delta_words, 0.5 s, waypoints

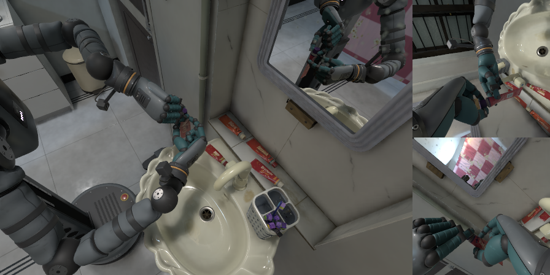R -43 496 382, -31 0 95, 95 -2 31, 13, tips 15 27 124, 15 65 125, 6 45 62, -10 43 56, -22 42 51. L -48 458 387, 76 55 35, -42 0 91, 6, tips 15 -32 124, 15 -62 126, 7 -44 66, -10 -40 59, -21 -40 53. Camera 1554, 3 83 55, 100 -3 0

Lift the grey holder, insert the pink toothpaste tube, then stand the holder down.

R right 0 open 6t499496500i500504500m500500500r500500500l500500500 L right 0 close 6t500494498i501506498m500500499r500499499l500499499
